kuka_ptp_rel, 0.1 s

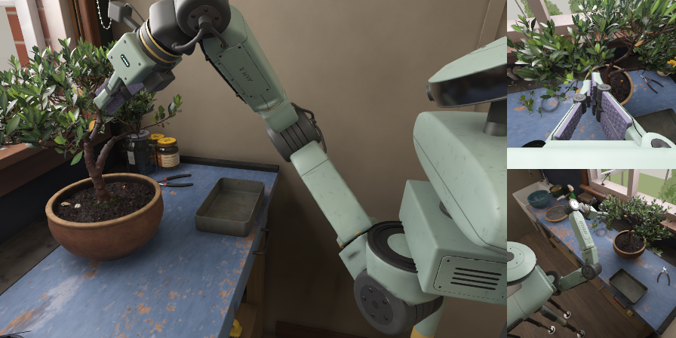R joints 47 121 -42 90 -106 109 54, 741 -2 404, 78 -17 -60, -21 -98 0, 0. Torso joints 556. Camera 381 489 535, 19 -89 -42, -98 -22 1

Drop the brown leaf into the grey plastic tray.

PTP_REL {A1 2.77, A2 -1.43, A3 1.33, A4 3.07, A5 0.32, A6 1.05, A7 1.10}
